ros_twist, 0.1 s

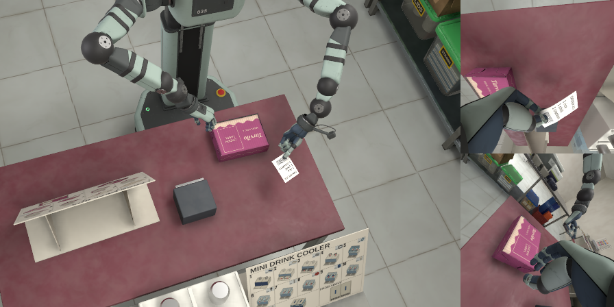R 419 -107 149, 8 -3 -100, 39 92 0, 17, tips 13 24 104, 18 54 105, 4 54 105, -11 56 103. L 623 112 176, 66 -73 -17, 40 14 91, 0, tips 13 -36 104, 14 -44 105, 5 -38 52, -8 -36 47. Base. Camera 1291 -494 1876, -38 23 -90, 31 94 11

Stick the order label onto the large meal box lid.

right_twist: {linear: {x: 0.009, y: 0.008, z: -0.003}, angular: {x: 0.00, y: 0.00, z: 0.00}}
right_gripper: {position: 0.018}
right_thumb: {thumb_x: 0.000, thumb_y: 0.000, thumb_z: 0.000}
right_index: {index_x: 0.000, index_y: 0.000, index_z: 0.000}
right_middle: {middle_x: 0.000, middle_y: 0.000, middle_z: 0.000}
right_ring: {ring_x: 0.000, ring_y: 0.000, ring_z: 0.000}
left_twist: {linear: {x: -0.019, y: -0.008, z: -0.004}, angular: {x: 0.00, y: 0.01, z: -0.05}}
left_gripper: {position: 0.001}
left_thumb: {thumb_x: 0.000, thumb_y: 0.000, thumb_z: 0.000}
left_index: {index_x: 0.000, index_y: 0.000, index_z: 0.000}
left_middle: {middle_x: 0.000, middle_y: 0.000, middle_z: 0.000}
left_ring: {ring_x: 0.000, ring_y: 0.000, ring_z: 0.000}
cmd_vel: {linear: {x: 0.000, y: 0.000}, angular: {z: 0.00}}
